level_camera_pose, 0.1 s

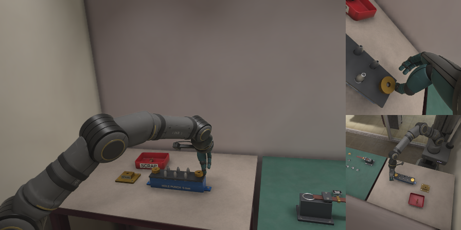R 74 470 904, 0 100 0, 32 0 95, 31, tips 10 20 103, 20 64 106, 5 63 105. Camera 534, -2 28 96, 100 8 0
R519618476500600500532500595031t500500500i500500500m500500500

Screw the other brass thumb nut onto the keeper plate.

R516618473500600500532500595038t501492501
